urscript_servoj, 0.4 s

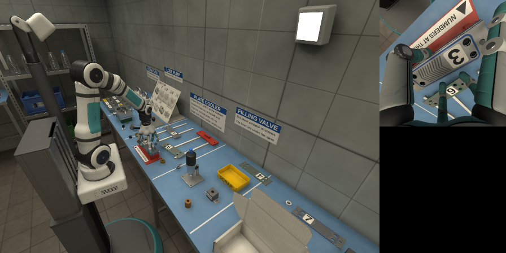R joints -36 7 132 1 42 27, 363 221 69, -2 0 -100, 99 14 -2, 73, tips 0 -45 147, 110 -36 131, 26 36 146, -26 36 147, -111 -36 131. Torso joints 644. Base. Camera 153 -788 786, 39 77 -51, 89 -46 0
servoj([-0.6242, 0.1168, 2.2987, 0.0109, 0.7416, 0.4797])
rq_move(137)
set_thumb([0.000, -0.045, 0.147])
set_index([0.110, -0.036, 0.131])
set_middle([0.026, 0.036, 0.146])
set_ring([-0.026, 0.036, 0.147])
set_little([-0.111, -0.036, 0.131])
set_torso([0.644])
set_base([0.000, 0.000, 0.0000])

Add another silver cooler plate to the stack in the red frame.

servoj([-0.6237, 0.1033, 2.2965, 0.0108, 0.7571, 0.4794])
set_thumb([0.000, -0.046, 0.146])
set_index([0.114, -0.037, 0.128])
set_ring([-0.026, 0.036, 0.146])
set_little([-0.114, -0.037, 0.128])
set_base([0.000, 0.000, 0.0001])
